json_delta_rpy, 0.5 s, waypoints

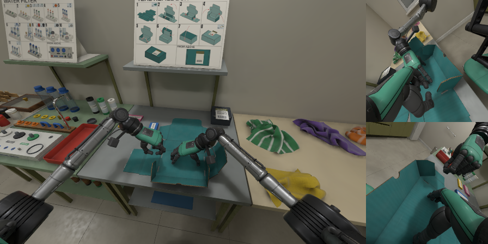R 461 21 15, 2 3 -100, 3 100 3, 96, tips 16 -12 122, 21 106 124, 4 106 126, -13 107 122, -28 103 103. L 446 150 89, 1 -3 -100, 0 100 -3, 4, tips 18 -31 107, 19 -55 109, 6 -45 63, -10 -43 56, -22 -42 51. Base. Head 4 38. Camera 98 6 561, 77 6 -63, 7 -100 0

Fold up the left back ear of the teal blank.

{"right": {"position": {"x": -3.4, "y": -4.1, "z": -13.8}, "rotation": {"roll": -1.4, "pitch": 1.2, "yaw": 0.2}, "grip": 0.88, "thumb": {"thumb_x": 4.4, "thumb_y": 3.7, "thumb_z": 0.4}, "index": {"index_x": -0.6, "index_y": -0.2, "index_z": 0.2}, "middle": {"middle_x": 2.1, "middle_y": -12.3, "middle_z": 1.9}, "ring": {"ring_x": -0.1, "ring_y": -0.6, "ring_z": -0.1}, "little": {"little_x": -0.2, "little_y": 1.6, "little_z": -0.4}}, "left": {"position": {"x": 102.0, "y": 41.7, "z": -34.8}, "rotation": {"roll": -10.5, "pitch": 0.8, "yaw": 7.1}, "grip": 0.31, "thumb": {"thumb_x": -2.8, "thumb_y": 15.4, "thumb_z": 0.3}, "index": {"index_x": -2.4, "index_y": -21.7, "index_z": -1.5}, "middle": {"middle_x": 0.0, "middle_y": 1.5, "middle_z": 11.0}, "ring": {"ring_x": 0.1, "ring_y": 1.5, "ring_z": 7.5}, "little": {"little_x": 0.3, "little_y": 1.8, "little_z": 6.9}}, "base": {"forward": -0.3, "left": -0.3, "turn_left": 0.0}}
